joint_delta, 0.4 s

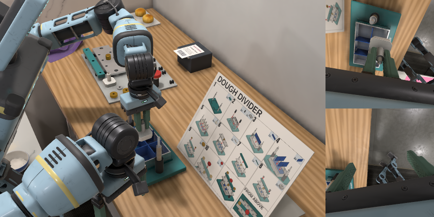R joints 141 64 -92 104 -76 105 -98, 468 -363 1058, 0 0 -100, -64 -77 0, 110. L joints 138 9 -99 87 109 -85 15, 490 -13 998, 0 0 -100, -87 -50 0, 15. Torso joints 385. Base. Camera 577 -953 1789, -2 79 -61, 100 2 -1

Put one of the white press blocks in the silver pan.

R501500501500501501500500 L458498450523458567515485 B500500500
